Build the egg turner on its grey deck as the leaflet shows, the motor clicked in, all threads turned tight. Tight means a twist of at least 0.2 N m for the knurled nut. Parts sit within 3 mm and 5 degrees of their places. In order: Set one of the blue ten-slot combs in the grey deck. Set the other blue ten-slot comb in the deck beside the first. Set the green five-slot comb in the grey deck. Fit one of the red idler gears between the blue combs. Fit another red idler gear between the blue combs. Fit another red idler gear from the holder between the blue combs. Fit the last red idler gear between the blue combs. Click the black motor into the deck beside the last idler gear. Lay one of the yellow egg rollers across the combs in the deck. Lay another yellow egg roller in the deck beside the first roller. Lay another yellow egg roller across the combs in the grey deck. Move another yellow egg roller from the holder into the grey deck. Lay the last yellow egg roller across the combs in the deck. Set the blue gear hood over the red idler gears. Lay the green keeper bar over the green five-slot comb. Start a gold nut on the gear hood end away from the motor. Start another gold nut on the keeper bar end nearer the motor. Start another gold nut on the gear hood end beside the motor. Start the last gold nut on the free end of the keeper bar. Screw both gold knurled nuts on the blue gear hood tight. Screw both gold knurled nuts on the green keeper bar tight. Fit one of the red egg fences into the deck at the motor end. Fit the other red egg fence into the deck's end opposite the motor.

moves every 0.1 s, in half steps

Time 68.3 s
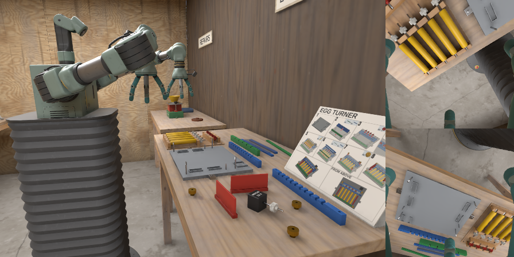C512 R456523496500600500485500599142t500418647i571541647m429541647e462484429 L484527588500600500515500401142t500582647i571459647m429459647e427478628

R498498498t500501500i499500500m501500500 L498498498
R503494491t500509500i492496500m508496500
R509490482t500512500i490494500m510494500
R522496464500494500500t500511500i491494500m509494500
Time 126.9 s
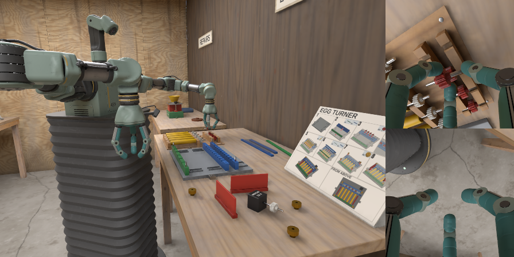C512 R455559427500600499516499401037t500474646i523513647m477513647e405496378 L528582629500600499597500525029t500525647i518490648m482490647e461513652

L513460372i500495502m509502498e557502469
L514470361i498497500m509502498
L511474360502500500500i494501497
L509480358
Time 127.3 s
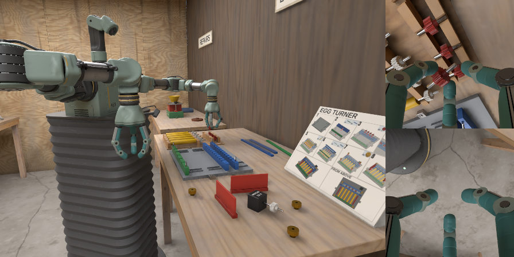C512 R455559427500600499516499401037t500474646i523513647m477513647e405496378 L530577607500600500597500525028t500525647i521486649m486492647e470514647

L505482357
L502484355
L498486356
L494490357
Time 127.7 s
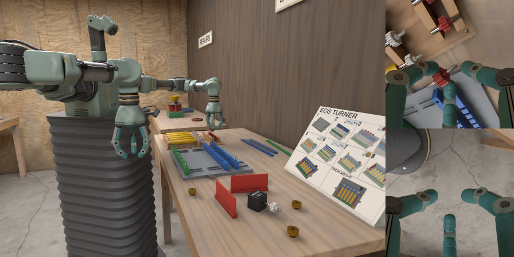C512 R455559427500600499516499401037t500474646i523513647m477513647e405496378 L531575584500600500597500525028t500525647i520487648m486492647e482516637

L491494357
L488500356
L489508358
L491520359
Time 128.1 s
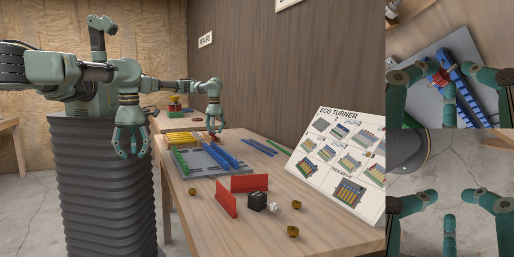C512 R455559427500600499516499401037t500474646i523513647m477513647e405496378 L530575561500600500597500525028t500525647i520487648m486492647e494519624

L495534369500502500500
L496550397
L497558429
L498546464
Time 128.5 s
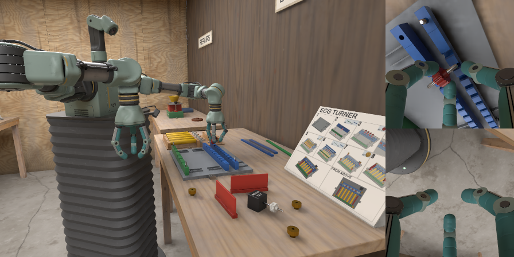C512 R455559427500600500516500401037t500474646i523513647m477513647e405496378 L529583544500600501597500524028t500525647i520487648m486492647e501524609

hold
hold
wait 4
L498500502
hold
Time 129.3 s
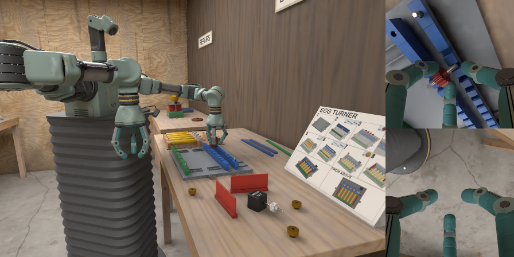C512 R455559427500600500516500401037t500474646i523513647m477513647e405496378 L529585543500600500597500524028t500525647i520487648m486492647e502526608

hold
L498500498500524500500
L497502492500542500500
L497504492500542500500
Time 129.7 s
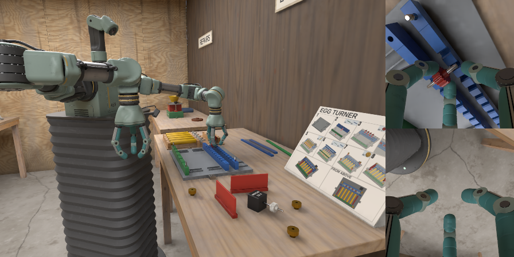C512 R455559427500600500516500401037t500474646i523513647m477513647e405496378 L529586543500600501599500511028t500525647i520487648m486492647e502526607

L497504494
L498504498
L498506500
L498508500
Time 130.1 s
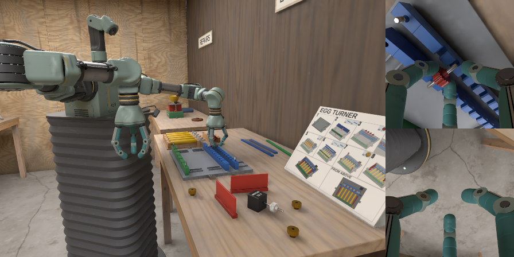C512 R455559427500600500516500401037t500474646i523513647m477513647e405496378 L529587542500600501600500504028t500525647i520487648m486492647e502526607

L498510500
L498512500
L498512500
L498512500
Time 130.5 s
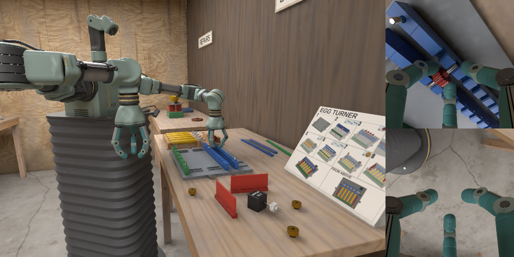C512 R455559427500600500516500401037t500474646i523513647m477513647e405496378 L529589542500600501600500504028t500526647i520487648m486492647e502527607

L498510500
hold
hold
hold
Lm496497500
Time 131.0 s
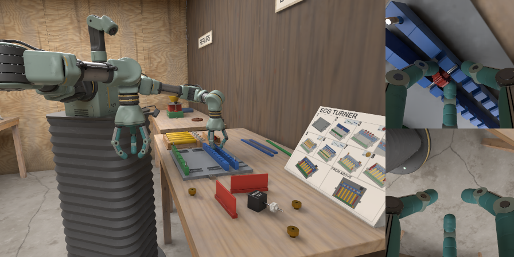C512 R455559427500600500516500401037t500474646i523513647m477513647e405496378 L529590542500600500600500504028t500526647i520487648m486492647e502527607

Lm494495499
Li497501499m498498500
Li501500500m503501500
Lt500502500i503499501m503502501
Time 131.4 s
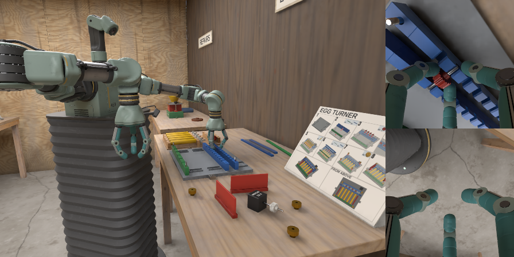C512 R455559427500600499516500401037t500474646i523513647m477513647e405496378 L529590542500600501600500504030t500526647i519487648m482490647e502528607

Lt500503500i504498500m501501500
Lt500505500i504498500m499499500
Lt500503500i504498500m498498500
Lt500499500i504498500m495497500
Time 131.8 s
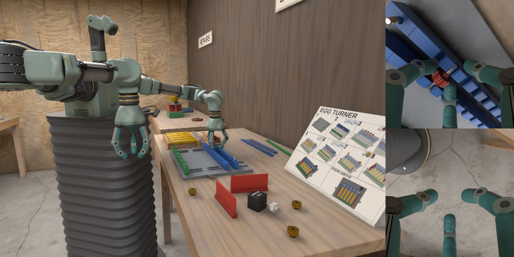C512 R455559427500600500516500401037t500474646i523513647m477513647e405496378 L529590542500600501600500504036t500530647i524485648m483490647e502528607

Li502500499m493496500
Lm492496500
Lm492495500
L498500500500502500500m492495501
Lm492495501
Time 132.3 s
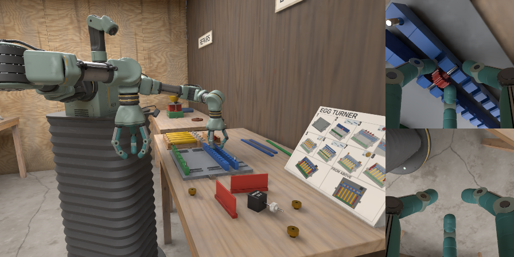C512 R455559427500600499516499401037t500474646i523513647m477513647e405496378 L529590542500600500600500504038t500528647i525485647m479488645e502527607

Lm492495502
Lm492495502
L496498499500500500500t500498500i497503499m497498502
L496482499t500490496i487508494m508504497
L496464501t500477489i471517483m525514486
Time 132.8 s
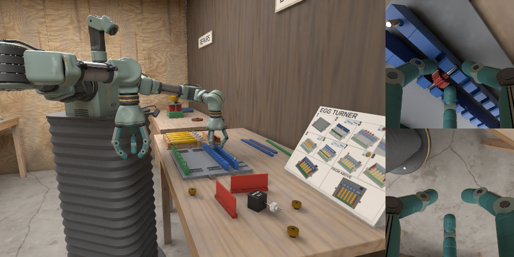C512 R455559427500600499516500401037t500474646i523513647m477513647e405496378 L529589542500600500600500503034t500525646i522487646m478488645e502527607

L497444517t500467480i461523469m538522470
L499436539500498500500t500507503i508495504m493496504
L499444573500494500500i517489511
L498462604500492500500i517489510m483489510
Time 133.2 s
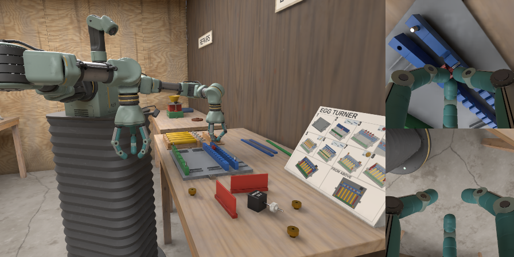C512 R455559427500600500516500401037t500474646i523513647m477513647e405496378 L529580547500600500600500504015t500518644i513493642m487493642e501522611

L498480624500490500500
L498492635500490500500t500501500i503498501m497498501
L498496636500490500500
L498498635500490500500t500501500
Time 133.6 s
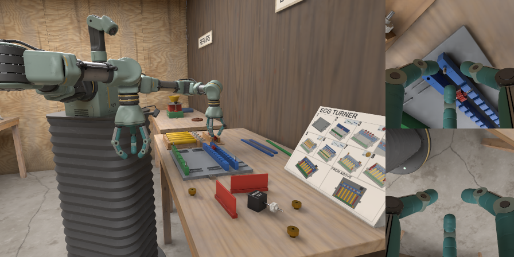C512 R455559427500600500516500401037t500474646i523513647m477513647e405496378 L529578567500600500600500510034t500524646i522488647m478488647e492519627

L498498635500490500500
L498500635500490500500
L498500636500490500500
L500498636500490500500
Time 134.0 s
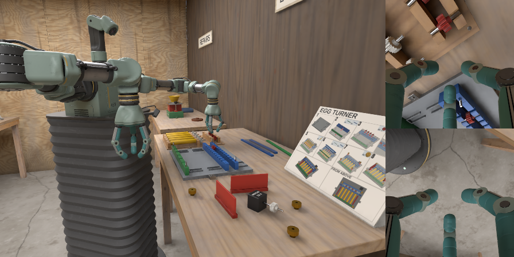C512 R455559427500600500516500401037t500474646i523513647m477513647e405496378 L529578589500600500599500515034t500526646i522488647m478488646e480516639

L498498635500490500500
L498498635500490500500
L497502633500490500500
L498508626502490500500
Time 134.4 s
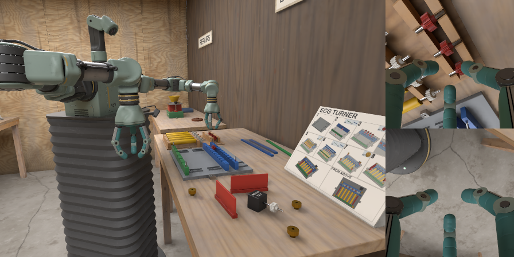C512 R455559427500600500516500401037t500474646i523513647m477513647e405496378 L530578611500600499598500521034t500526646i522487647m478488646e470514648

L499520606502492500500
L498530580
L498528547
L498516523
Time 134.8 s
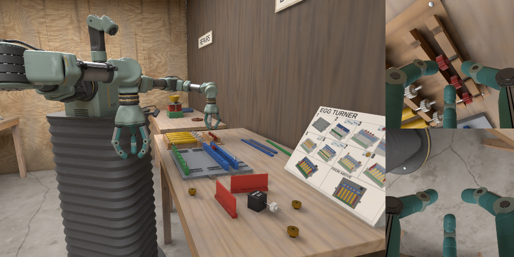C512 R455559427500600499516499401037t500474646i523513647m477513647e405496378 L530582626500600500597500524034t500526646i522487647m478488646e465514651

hold
hold
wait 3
L498498498
L499498496
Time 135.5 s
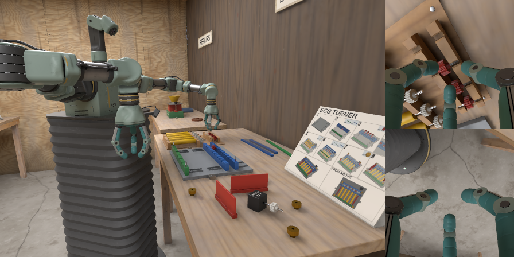C512 R455559427500600499516499401037t500474646i523513647m477513647e405496378 L530583627500600500597500524034t500526646i522487647m478488646e465514651

hold
hold
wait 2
L498510498
L498522498500498500500
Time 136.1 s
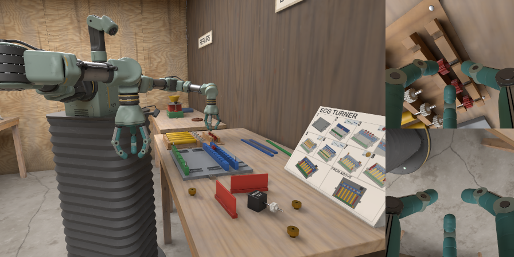C512 R455559427500600499516499401037t500474646i523513647m477513647e405496378 L530583626500600500597500524034t500526646i522487647m478488646e465514651

L498536498
L498540500
L498538500
L498528500
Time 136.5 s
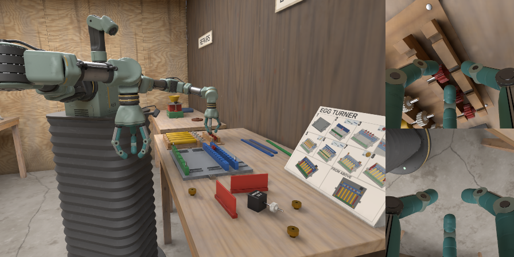C512 R455559427500600499516499401037t500474646i523513647m477513647e405496378 L530589626500600500597500525034t500526646i522487647m478488646e466516650

L498516498
hold
L498502500
hold
